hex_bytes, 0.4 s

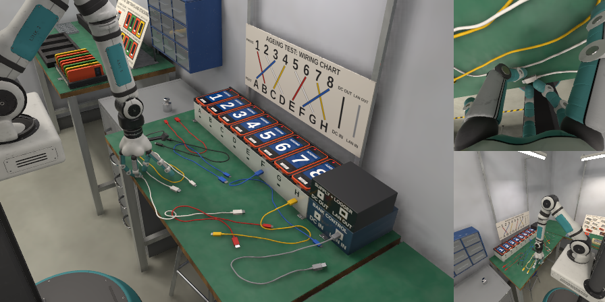R -304 843 1111, 0 100 0, -56 0 -83, 21, tips 0 -20 147, 112 -37 129, 9 12 143, -12 16 147, -113 -36 129. Base. Camera 861, -1 57 82, 100 1 0

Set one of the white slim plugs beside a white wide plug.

7FF80C696800800800CBA8007DD8008008008007DE7B87DF7FD814800800800800800800800
